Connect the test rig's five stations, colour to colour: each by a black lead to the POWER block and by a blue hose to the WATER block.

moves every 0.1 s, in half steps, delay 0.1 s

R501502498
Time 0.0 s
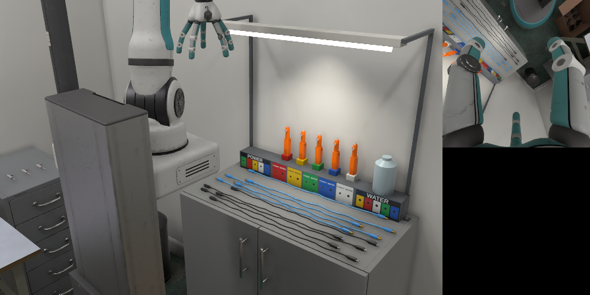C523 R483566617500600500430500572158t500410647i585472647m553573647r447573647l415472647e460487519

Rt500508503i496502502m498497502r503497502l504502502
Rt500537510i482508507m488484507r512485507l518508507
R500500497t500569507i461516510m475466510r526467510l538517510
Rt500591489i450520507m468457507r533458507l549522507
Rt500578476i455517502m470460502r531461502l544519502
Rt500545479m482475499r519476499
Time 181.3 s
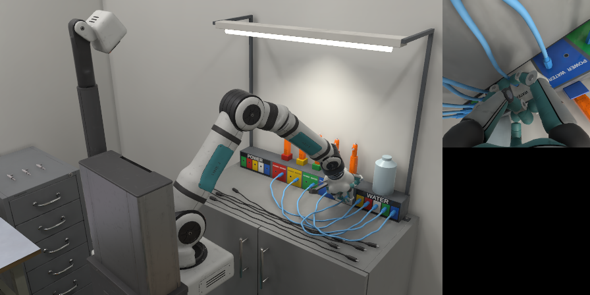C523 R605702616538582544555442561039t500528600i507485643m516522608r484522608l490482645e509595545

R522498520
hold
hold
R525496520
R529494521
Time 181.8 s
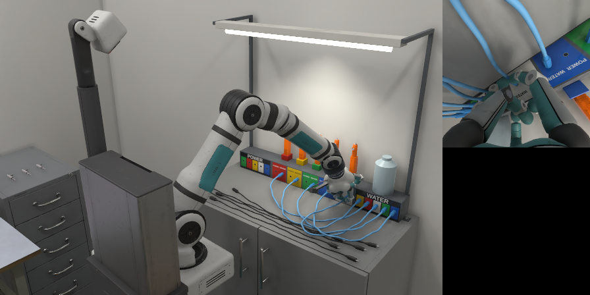C523 R605702616537582543555443561039t500528600i507483643m516522608r484522608l490480645e509595546

R526494521
R525496520
hold
hold
R526494521509500489500
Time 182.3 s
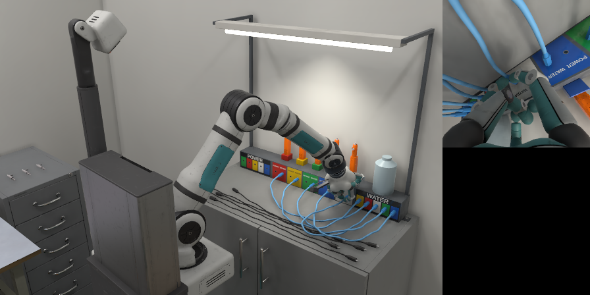C523 R606701617537582543555443561039t500528600i508486644m516522608r484522608l491478645e510595546

R520498516509498489500
R505500507
hold
hold
hold
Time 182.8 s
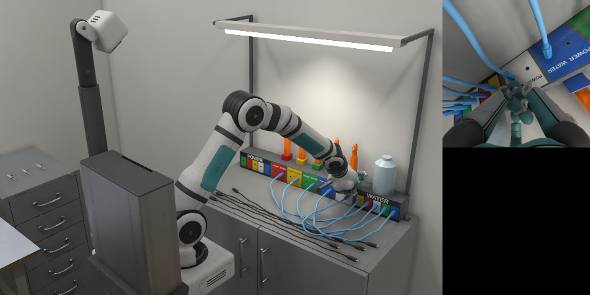C523 R609701619541579546551438559039t500528599i484503623m516522608r484522608l504493636e511596546

Rt500500501
hold
R498502499500500500500
hold
R500500500
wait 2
R493496492
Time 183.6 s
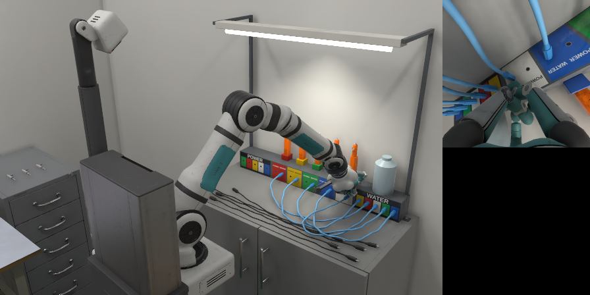C523 R609701619541579546551438560039t500529600i484504622m516522608r484522608l504494636e511596546

R484492482
R479492475
R477496474
R485498483
hold
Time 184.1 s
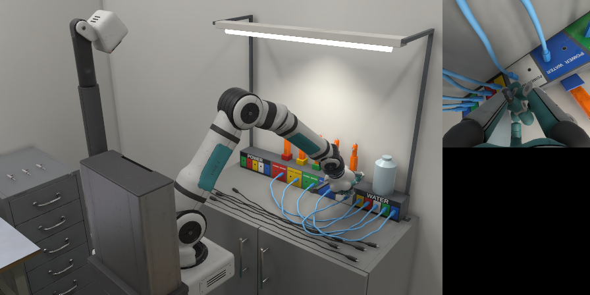C523 R605699615541578547551438559039t500529599i484505622m516522608r484522608l504496636e507593543

hold
hold
Ri514496515l482500511
Ri519494518
Ri520494518
Ri522492515
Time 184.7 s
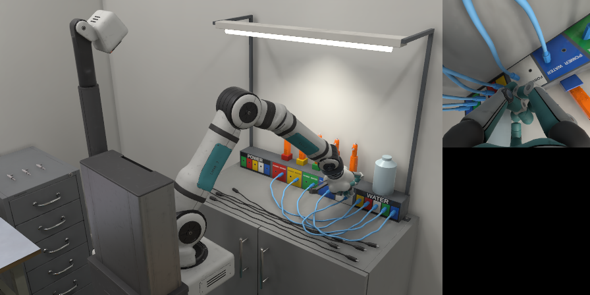C523 R605699614541579546551438559039t500528600i492504631m516522608r484522608l493494644e506592543

Ri515494510
hold
hold
hold
hold
R492482494496500505500
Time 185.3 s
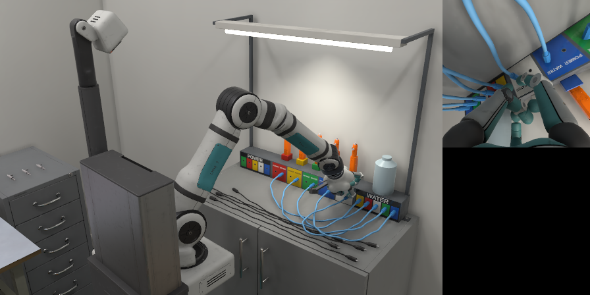C523 R605699614541579546551438559039t500528600i513496646m516522608r484522608l487496647e506592543

R482464488491498508500
R458470489487488510500
R428488496484478510500
R406500509485468509500
R393506521489460507500
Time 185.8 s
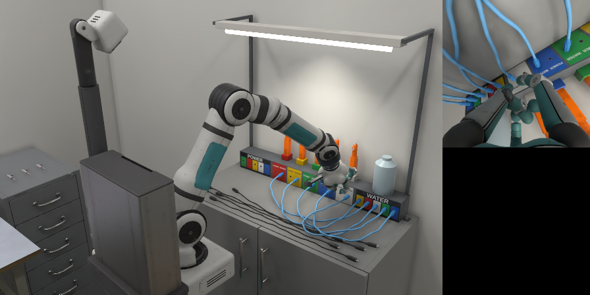C523 R595694612531585542550448569039t500528600i513496646m516522608r484522608l487496647e500589541

R388510533493454505500
R391510540496452505500
R392510544497452503500
R391510546499452502500
R391510546499452502500
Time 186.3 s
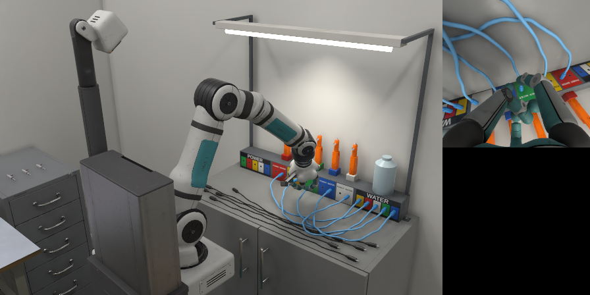C523 R564696622510589545518454587039t500528600i513496646m516522608r484522608l487496647e491585540

R391510546499452502500
R391508546500452500500
R392510544498454499500
R395510544497454500500
R398510544499456502500
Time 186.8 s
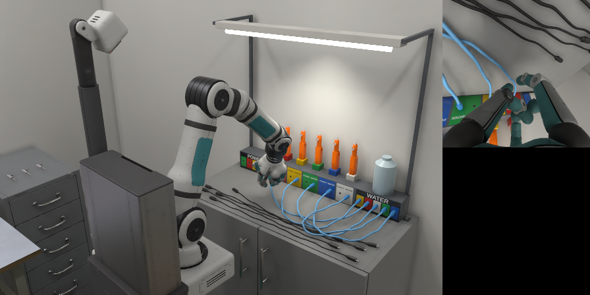C523 R533698635490590543477456587039t500528600i513496646m516522608r484522608l487496647e486584544

R411508536499462502500
R428506529499468502500
R447506521500476500500
R463504514500484500500
R482502506502492501500
